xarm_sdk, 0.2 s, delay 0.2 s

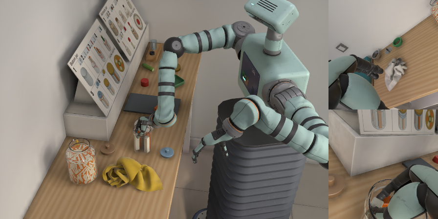R 515 -88 102, 45 6 -89, 16 -99 2, 6, tips 13 25 105, 13 52 106, 5 36 60. L 355 434 434, 0 0 -100, -100 0 0, 81, tips 13 10 103, 18 -89 104, 3 -90 105. Base. Camera 695 1378 1383, -16 -77 -61, -98 19 2
right.set_servo_cartesian([514.5, -88.0, 101.5, 179.0, -27.3, 9.7])
right.set_gripper_position(68)
right.move_thumb(13.0, 25.1, 104.7)
right.move_index(12.8, 52.1, 105.7)
right.move_middle(5.4, 36.3, 60.3)
left.set_servo_cartesian([355.4, 434.4, 433.5, -179.9, 0.0, -90.1])
left.set_gripper_position(850)
left.move_thumb(12.7, 10.3, 103.3)
left.move_index(17.8, -89.0, 104.3)
left.move_middle(3.5, -89.5, 105.3)
base.move(0.0, 0.0, 0.0)

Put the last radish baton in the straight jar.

right.set_servo_cartesian([514.6, -88.1, 101.3, 179.1, -27.3, 9.7])
right.set_gripper_position(90)
right.move_thumb(13.0, 24.0, 104.7)
right.move_index(12.8, 54.0, 105.7)
right.move_middle(5.4, 36.2, 60.1)
left.set_servo_cartesian([355.5, 434.3, 433.5, -179.9, 0.0, -90.1])
